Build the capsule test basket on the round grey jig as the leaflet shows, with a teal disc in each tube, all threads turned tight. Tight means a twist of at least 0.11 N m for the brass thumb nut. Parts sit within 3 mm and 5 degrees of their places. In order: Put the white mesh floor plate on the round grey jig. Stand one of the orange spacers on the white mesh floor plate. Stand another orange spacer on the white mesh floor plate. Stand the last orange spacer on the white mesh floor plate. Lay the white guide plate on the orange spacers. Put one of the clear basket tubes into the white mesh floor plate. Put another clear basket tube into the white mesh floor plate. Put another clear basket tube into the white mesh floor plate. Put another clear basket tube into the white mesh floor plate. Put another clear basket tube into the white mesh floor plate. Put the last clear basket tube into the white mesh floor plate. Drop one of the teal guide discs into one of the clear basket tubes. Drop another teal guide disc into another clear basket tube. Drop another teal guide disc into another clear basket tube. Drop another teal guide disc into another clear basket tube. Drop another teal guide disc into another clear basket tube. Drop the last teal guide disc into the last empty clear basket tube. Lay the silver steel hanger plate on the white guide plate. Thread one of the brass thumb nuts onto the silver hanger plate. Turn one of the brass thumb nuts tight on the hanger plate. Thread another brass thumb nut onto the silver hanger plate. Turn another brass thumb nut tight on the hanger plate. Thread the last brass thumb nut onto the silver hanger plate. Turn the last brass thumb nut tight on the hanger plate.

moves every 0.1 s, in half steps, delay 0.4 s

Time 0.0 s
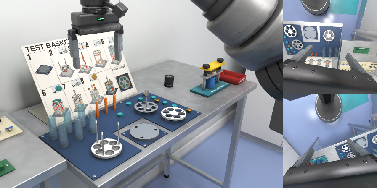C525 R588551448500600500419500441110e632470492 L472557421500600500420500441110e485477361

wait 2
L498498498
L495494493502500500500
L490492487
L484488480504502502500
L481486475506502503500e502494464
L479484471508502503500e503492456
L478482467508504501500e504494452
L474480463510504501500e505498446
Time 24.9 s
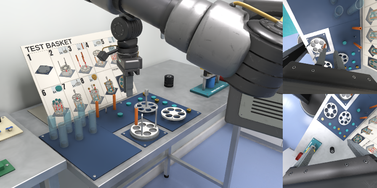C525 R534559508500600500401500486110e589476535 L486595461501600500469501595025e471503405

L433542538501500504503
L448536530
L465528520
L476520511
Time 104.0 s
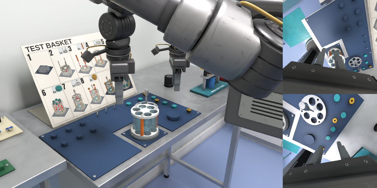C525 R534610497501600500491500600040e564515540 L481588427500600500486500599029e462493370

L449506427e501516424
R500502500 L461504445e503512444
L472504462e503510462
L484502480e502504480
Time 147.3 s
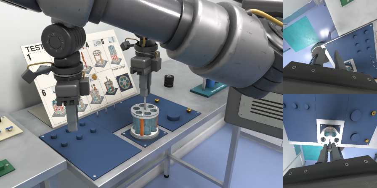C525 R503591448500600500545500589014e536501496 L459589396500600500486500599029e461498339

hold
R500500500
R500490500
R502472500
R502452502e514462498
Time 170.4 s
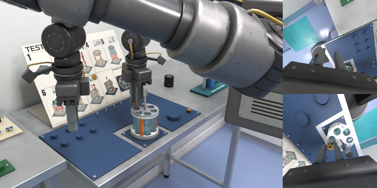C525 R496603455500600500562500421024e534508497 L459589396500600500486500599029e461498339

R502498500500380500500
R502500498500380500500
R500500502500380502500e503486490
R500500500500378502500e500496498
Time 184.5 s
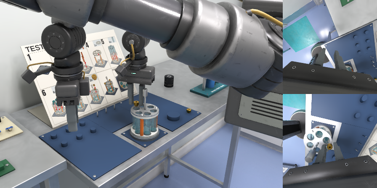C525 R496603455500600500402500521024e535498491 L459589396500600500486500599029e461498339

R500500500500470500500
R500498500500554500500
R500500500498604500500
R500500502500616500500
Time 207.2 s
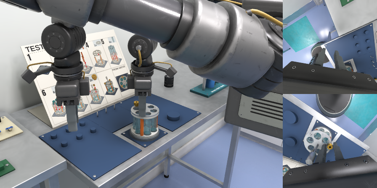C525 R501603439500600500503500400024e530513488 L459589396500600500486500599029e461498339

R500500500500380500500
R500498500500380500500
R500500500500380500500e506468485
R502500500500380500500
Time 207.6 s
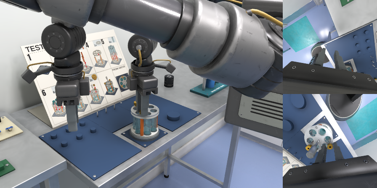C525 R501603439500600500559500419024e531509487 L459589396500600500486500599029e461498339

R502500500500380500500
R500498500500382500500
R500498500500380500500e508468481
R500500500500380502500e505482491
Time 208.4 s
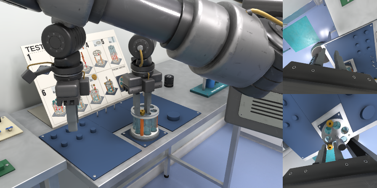C525 R501602439500600500582500558024e533499481 L459589396500600500486500599029e461498340

R500500500500378500500
R500500500500380500500e500500502
R502500500500380500500e499506506
R500500500500382500500e499504506
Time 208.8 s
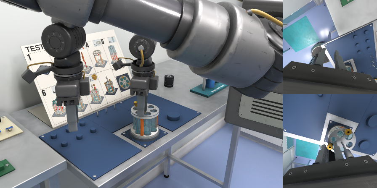C525 R501602439500600500513500599024e533498481 L459589396500600500486500599029e461498339

R500500502500380500500e500500500
R500498500500380500500e500496498
R502500500500380500500e500502504
R502500500500380500500
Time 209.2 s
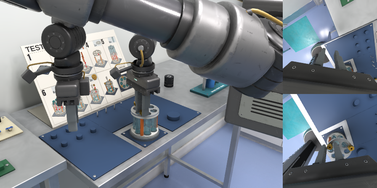C525 R501603439500600500428500569024e533499481 L459589396500600500486500599029e461498339

R500500500500380500500e500502502
R500498500500380500500
R500500500500380500500
R500500500500394500476
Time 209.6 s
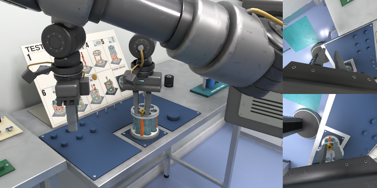C525 R501603439500600500400500493024e533498481 L459589396500600500486500599029e461498340

R500500500500472500500
R502500500500558500500
R500500500500608500500
R500500502500620500500
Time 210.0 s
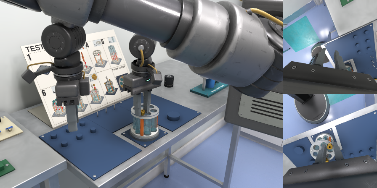C525 R501603439500600500430500428024e533497479 L459589396500600500486500599029e461498340

R500500500500622500500
R502500500500620500500
R500500500500620500500
R500500500498620500500
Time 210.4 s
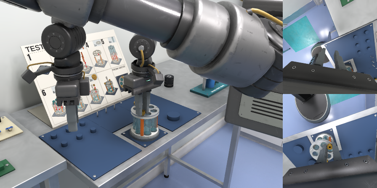C525 R501602439500600500414500450017e533499481 L459589396500600500486500599029e461498340

R500500500498620500500
R500500500500620500500
R500500500500620500500
R500500500500620500500
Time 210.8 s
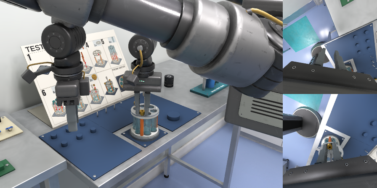C525 R501603439500600500405500531017e531506485 L459589396500600500486500599029e461498340

R500500500500620500500e500506502
R500500500500620500500
R500500500500620500500e500496498
R500500502500620500500e500498500
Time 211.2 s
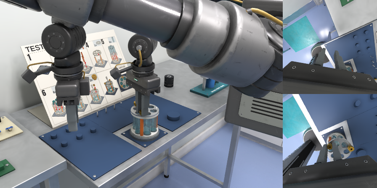C525 R501603439500600500458500591017e530512488 L459589396500600500486500599029e461498340

R500500502500620500500e502490500
R500500502500620500500e500498498
R500500502500620500500e500504502
R500500502500620500500e500500500
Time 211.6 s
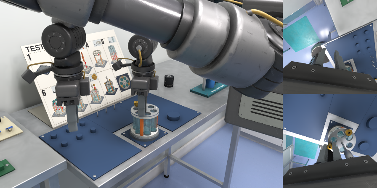C525 R501603438500600500529500596017e530512488 L459589396500600500486500599029e461498339

R500500502500620500500
R502500502500620500500e500498498
R502500500500620500500e500500500
R502500502500620500500e501490494
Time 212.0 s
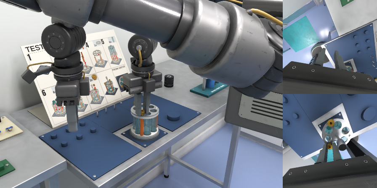C525 R501603438500600500590500543017e530512488 L459589396500600500486500599029e461498339

R500500502500620500500
R500500502500620500500e500506502
R500500502500622500500e500500500
R502500500500612500510
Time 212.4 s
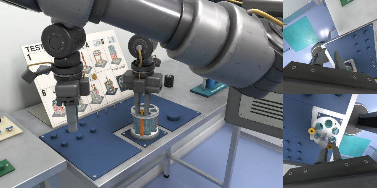C525 R501603438500600500588500453017e530511488 L459589396500600500486500599029e461498339

R502500500500574500507
hold
hold
hold
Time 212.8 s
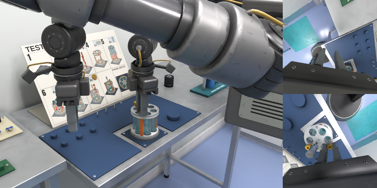C525 R501603439500600500534500406017e530512488 L459589396500600500486500599029e461498339

hold
R500500500500454500500e502484496
R500500500500408500500
R500498500500382500500
R502500500500380500500e505470489
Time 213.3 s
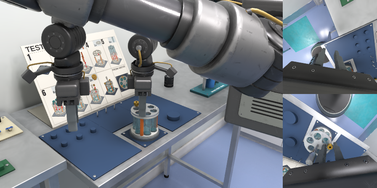C525 R501603439500600500502500400024e530514488 L459589396500600500486500599029e461498340

R500498500500380500500
R500500500500380500500
R500500500500380500500e506470485
R502500500500380500500
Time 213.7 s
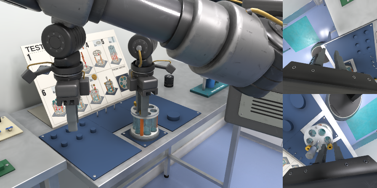C525 R501603439500600500559500419024e531508486 L459589396500600500486500599029e461498340

R502498500500380500500
R500498500500380500500
R500500500500380500500
R500500500500382500500e503488492
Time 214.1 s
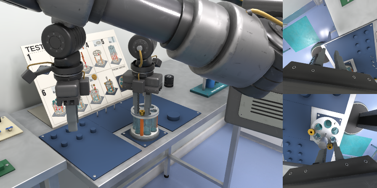C525 R501603439500600500599500489024e532502483 L459589396500600500486500599029e461498340

R500500500500380500500e502496500
R500500500500380500500e502498502
R500500500500380500500e500502504
R500500500500380500500
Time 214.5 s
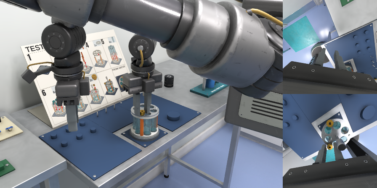C525 R501603439500600500575500566024e533498480 L459589396500600500486500599029e461498340

R500500500500380500500e500502504
R502500500500378500500
R502500500498380500500e499504506
R500498502500380500500e500502502
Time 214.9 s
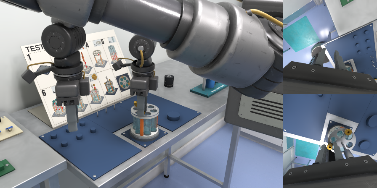C525 R501603439500600500513500599024e533499480 L459589396500600500486500599029e461498339

R500500502500380500500e500504504
R500500500500380500500e500502502
R500500498500380500500e500498500
R500500500500380500500e500500500
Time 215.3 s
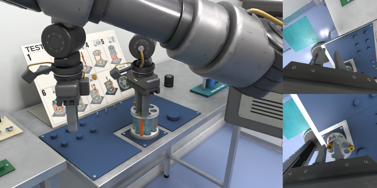C525 R501603438500600500428500569024e533499481 L459589396500600500486500599029e461498340

R500500500500382500500e502496498
R502500500500380500500
R502498500500380500500
R500498500500394500476
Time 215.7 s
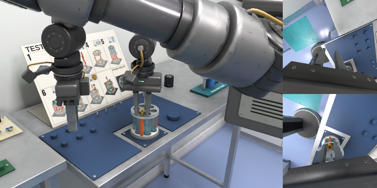C525 R501603439500600500400500503024e533499481 L459589396500600500486500599029e461498340

R500500500500472500500
R500500500500558500500
R500500502500608500500
R500500502500620500500
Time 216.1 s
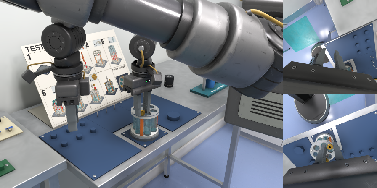C525 R501603439500600500437500422024e534495478 L459589396500600500486500599029e461498339

R500500502500622500500
R500500500500622500500
R500500500500620500500
R500500500498620500500
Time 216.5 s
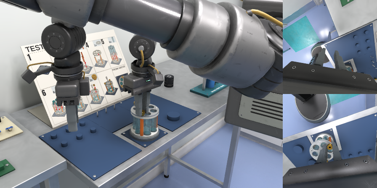C525 R501603438500600500414500450017e533499481 L459589396500600500486500599029e461498339

R502500502498620502500
R502500500500620500500
R502500500500622500500e495526509
R500500500500620500500
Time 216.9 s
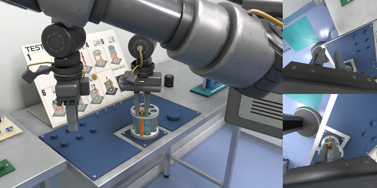C525 R501603438500600500405500530017e531505485 L459589396500600500486500599029e461498339

R500500500500620500500e497518508
R500500500500620500500e500504502
R500500500500620500500
R502500500500620500500e500500500
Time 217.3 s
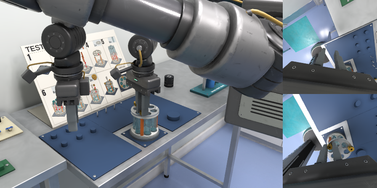C525 R501603439500600500449500586017e531510487 L459589396500600500486500599029e461498339

R502500500500620500500e500502502
R502500500500620500500e502488498
R500500500500620500500
R500500500500620500500e500500500
